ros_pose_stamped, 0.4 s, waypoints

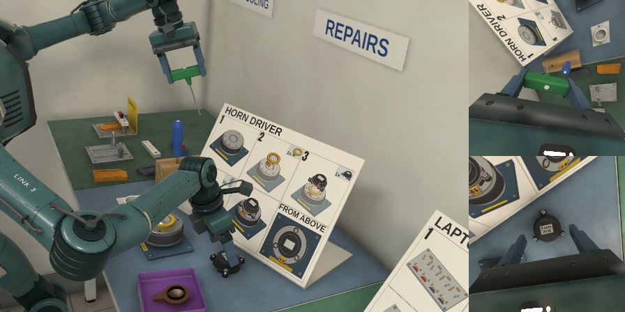R 551 -191 50, 34 6 -94, 21 -98 2, 85. L 511 149 337, 34 -6 -94, -87 36 -34, 75. Base. Camera 293 -1089 707, 25 87 -42, 97 -24 9
right_pose: {position: {x: 0.5514, y: -0.1906, z: 0.0498}, orientation: {x: -0.979, y: -0.108, z: -0.175, w: 0.011}}
right_gripper: {position: 0.0853}
left_pose: {position: {x: 0.5113, y: 0.1495, z: 0.3369}, orientation: {x: -0.553, y: 0.814, z: -0.122, w: 0.128}}
left_gripper: {position: 0.0755}
base: {forward: 0.0000, left: 0.0000, turn_left: 0.000}

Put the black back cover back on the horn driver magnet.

right_pose: {position: {x: 0.5631, y: -0.1879, z: 0.0177}, orientation: {x: -0.979, y: -0.104, z: -0.176, w: 0.010}}
left_pose: {position: {x: 0.5110, y: 0.1495, z: 0.3372}, orientation: {x: -0.553, y: 0.814, z: -0.122, w: 0.128}}
left_gripper: {position: 0.0656}
base: {forward: -0.0001, left: -0.0001, turn_left: 0.000}
